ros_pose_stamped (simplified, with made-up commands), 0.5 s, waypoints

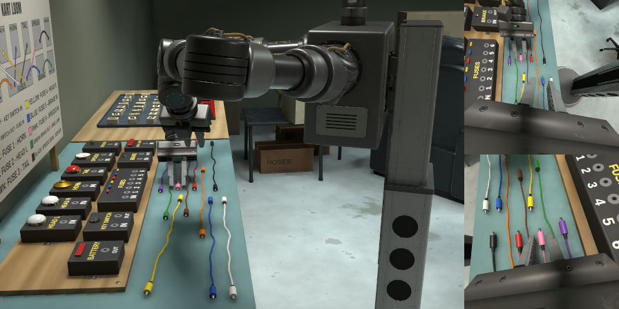R 488 132 16, -24 60 -76, 93 38 0, 23. L 381 257 180, 7 -64 -76, -99 -12 0, 23. Base. Camera -104 1410 536, 31 -90 -30, -95 -32 -1
right_pose: {position: {x: 0.4882, y: 0.1318, z: 0.0157}, orientation: {x: -0.524, y: -0.779, z: -0.193, w: 0.286}}
right_gripper: {position: 0.0228}
left_pose: {position: {x: 0.3806, y: 0.2574, z: 0.1797}, orientation: {x: 0.702, y: -0.624, z: 0.257, w: 0.229}}
left_gripper: {position: 0.0231}
base: {forward: 0.0000, left: 0.0000, turn_left: 0.000}

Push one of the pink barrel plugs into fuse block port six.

right_pose: {position: {x: 0.4882, y: 0.1317, z: 0.0157}, orientation: {x: -0.524, y: -0.779, z: -0.192, w: 0.286}}
right_gripper: {position: 0.0000}
